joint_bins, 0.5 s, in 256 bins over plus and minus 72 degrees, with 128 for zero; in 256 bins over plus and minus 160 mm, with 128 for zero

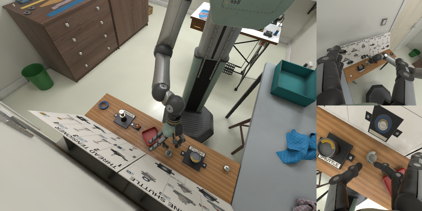R joints 8 13 -8 93 -49 -69 135, 563 -191 60, 38 9 -92, 24 -97 1, 27, tips 0 -26 144, 23 99 132, 0 19 146, -23 99 132. L joints 102 54 -50 142 -69 3 -129, 432 38 636, 52 -69 -50, -78 -63 5, 126, tips 0 76 145, 23 -74 147, 0 -74 147, -23 -74 147. Torso joints 903. Base. Camera 810 -239 756, -55 -6 -83, -17 98 4

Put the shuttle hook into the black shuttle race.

132 132 120 119 139 135 125 62 128 128 128 128 126 130 128 129 128 128 126 130 128 128 128 128 128 128 128 255 128 128 128 128 128 128 128 128 128 128 128 128 128 128 128 128
